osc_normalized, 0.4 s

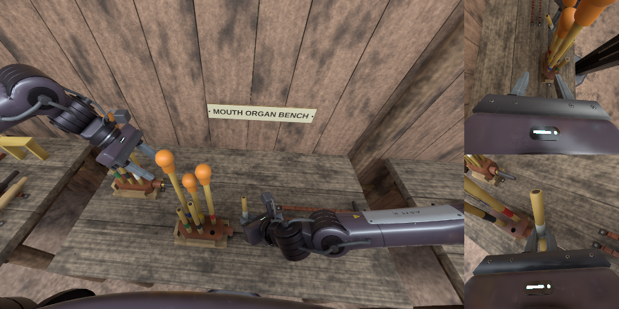R 365 -21 146, 48 46 -75, 56 -82 -15, 15. L 421 249 322, -3 -59 -81, -100 4 1, 52. Base. Camera 132 7 733, 65 5 -76, 8 -100 0

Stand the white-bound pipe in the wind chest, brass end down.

[-0.144, 0.313, 0.142, 0.170, -0.380, 0.155, 1.00, 0.000, 0.000, 0.000, 0.000, 0.000, 0.000, 0.05, 0.000, 0.000, 0.000]
